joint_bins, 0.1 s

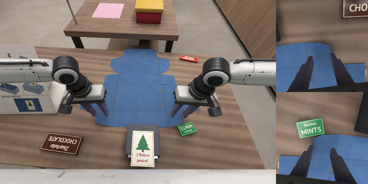R joints 86 50 -108 117 80 -67 70, 383 -174 45, 1 11 -99, 2 99 11, 44. L joints 86 47 -108 115 81 -67 69, 388 163 44, 0 -11 -99, 2 99 -11, 45. Torso joints 372. Base. Head 0 55. Camera 142 0 550, 57 0 -82, 0 -100 0

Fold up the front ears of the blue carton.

123 129 127 125 126 133 125 88 123 129 127 125 126 133 125 89 128 128 128 128 128 128
